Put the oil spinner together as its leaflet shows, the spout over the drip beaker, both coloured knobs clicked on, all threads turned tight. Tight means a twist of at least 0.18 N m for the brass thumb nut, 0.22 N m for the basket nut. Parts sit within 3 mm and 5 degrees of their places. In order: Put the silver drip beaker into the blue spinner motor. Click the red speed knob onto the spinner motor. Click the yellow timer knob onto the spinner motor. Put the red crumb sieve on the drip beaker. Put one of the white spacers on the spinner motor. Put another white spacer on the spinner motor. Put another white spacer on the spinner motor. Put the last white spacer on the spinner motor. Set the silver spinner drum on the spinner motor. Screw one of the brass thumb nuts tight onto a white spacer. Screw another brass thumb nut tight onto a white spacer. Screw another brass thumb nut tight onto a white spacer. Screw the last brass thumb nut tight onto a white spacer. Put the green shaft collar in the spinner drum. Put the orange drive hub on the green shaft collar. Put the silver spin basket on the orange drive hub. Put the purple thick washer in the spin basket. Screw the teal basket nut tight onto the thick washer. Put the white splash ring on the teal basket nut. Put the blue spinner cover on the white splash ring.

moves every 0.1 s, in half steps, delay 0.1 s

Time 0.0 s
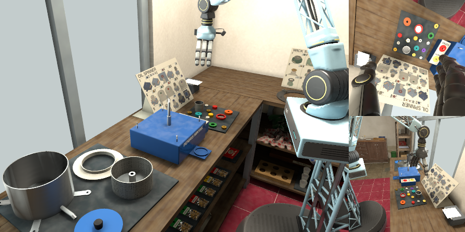C528 R538609623501600500480500402152t500408676i530590678m500590678r470590678e613490550

hold
B500500504
B500500514
B500500529
R497500497 B500500542
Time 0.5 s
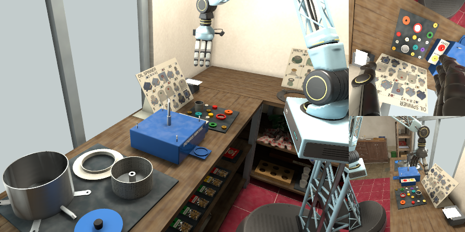C528 R535609620500600500483500401152t500408676i530590678m500590678r470590678e612490550

B500500553
R499500496 B500500562
B500500568
R499498498 B500500570
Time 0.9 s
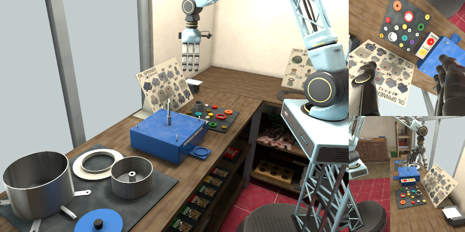C528 R514609598501600500499500400152t500408676i530590678m500590678r470590678e604491542

B500500568
R500500500 B500500564
R500500500 B500500557
B500500546
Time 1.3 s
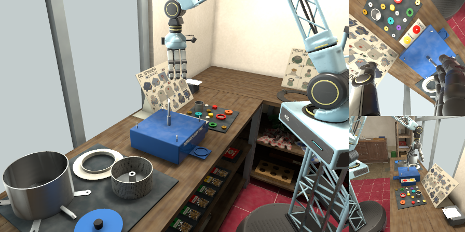C528 R494609564501600500521500402152t500408676i530590678m500590678r470590678e592490528

B500500533
R502500504 B500500519
R502500504 B504500507
R502500504 B515500500
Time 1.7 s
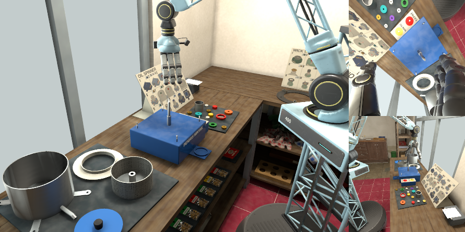C528 R489609554501600500527500404152t500408676i530590678m500590678r470590678e589490523

B530500499
B541500500
B541500500
B531500499
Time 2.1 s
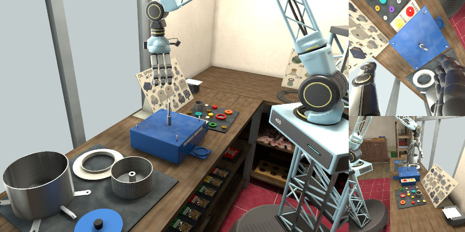C528 R474609550501600500527500404152t500408676i530590678m500590678r470590678e575490519

B515500498
B504500492
B500500480
R502500502 B500500465
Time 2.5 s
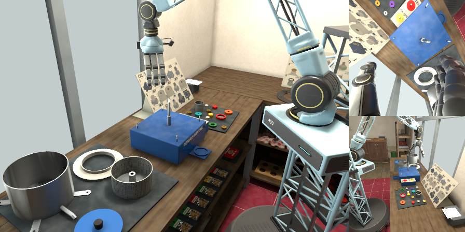C528 R472609552501600500526500403152t500408676i530590678m500590678r470590678e571491519

R500502504 B500500452
B500500442
R502498502 B499500435
B499500431
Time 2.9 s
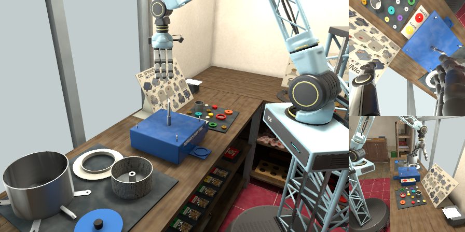C528 R487609580501600500508500400152t500408676i530590678m500590678r470590678e579491531

B500500431
R500500500 B500500434
B500500442
B500500452
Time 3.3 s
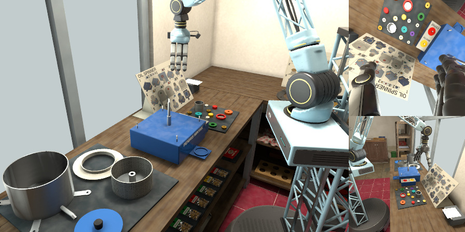C528 R506609605501600500491500400152t500408676i530590678m500590678r470590678e587490539

B500500464
B500500479
R498500496
R496500495
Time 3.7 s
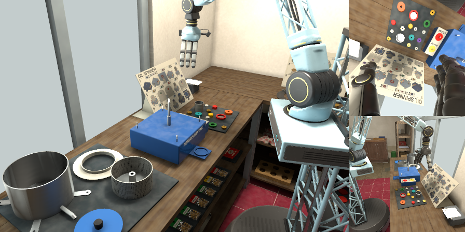C528 R518609616500600500482500402152t500408676i530590678m500590678r470590678e594491544

hold
hold
hold
hold
Ri500501499r500501499
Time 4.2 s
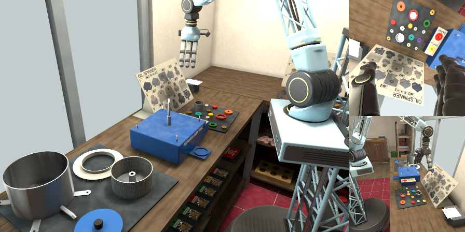C528 R517609615501600500482500402152t500408676i530590678m500590678r470590678e594490544

Ri500509496r500509496
Ri500517491r500517491
Ri500527485r500527485
Ri500519488r500521487
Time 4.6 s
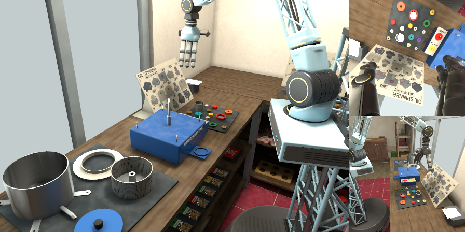C528 R517609615501600500482500402152t500408676i530602673m500590678r470602673e594490544

Ri500516489r500516489
Ri500510492r500509492
hold
hold
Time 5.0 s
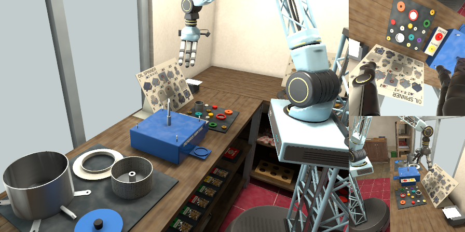C528 R517609615501600500482500402152t500407676i530623659m500590678r470622659e594490544

R503510501500502500500t500503500m500498500
R506520504500504500500t500506500m500494500
R509530507500504500500t500509500m500491500
R512538508498506501500t500510500m500490500
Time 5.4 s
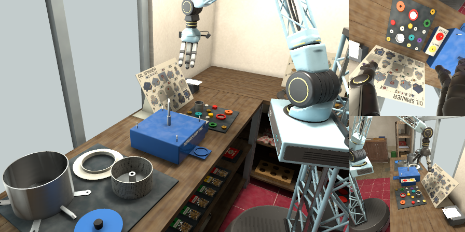C528 R518612616501600500481500402151t500412676i530624657m500586679r470624657e593491545

R515546511498508501500t500510499m500490499
R516552513500510500500t500509499m500490499
R516556513500510500500t500507500m500489500
R518558512501510502500t500506500m500489500
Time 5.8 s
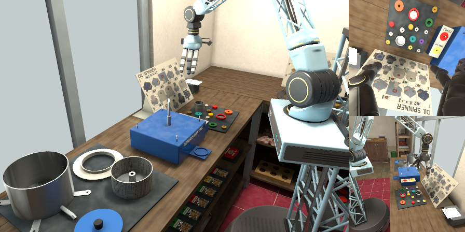C528 R521622618500600499474499403126t500424676i530624657m500572678r470624657e593494549

R519560514499510503500t500506500m500489500
R521560513498510501500t500507500m500489500
R519560514500510500500t500508500m500489500
R519558514500510500500t500508499m500489500
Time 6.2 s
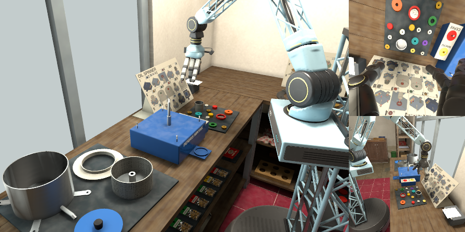C528 R525635621500600498467498405106t500430676i530624657m500559678r470624657e591498555

R519558514500510500500t500509500m500488500
R519558514499510503500t500509500m500495500
R518556512499510503500t500509500m500495500
R518550512500508500500t500509500m500496500
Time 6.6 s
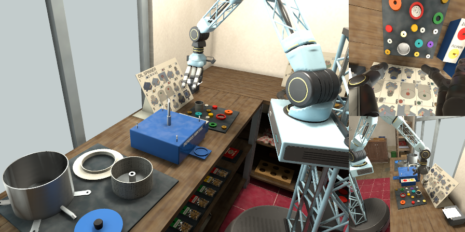C528 R529648624499600497460497408085t500440676i530624657m500548678r470624657e590503561

R513542510500506500500t500509500
R508536509500506500500t500509500m500498500
R509528507500506500500t500502500m500494500r500500501
R506520504t500511499i500497502m500481497r500496504
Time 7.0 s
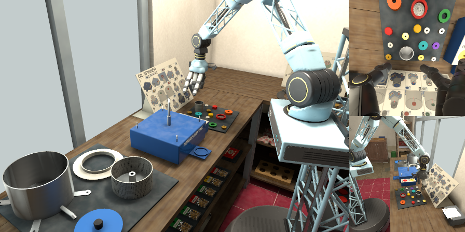C528 R532657626499600497455496411071t500450676i530624657m500544678r470624657e589508566

Rt500502500i500500499m500501500r500501500
Rt500503500i500501499r500501499
R500500500
hold
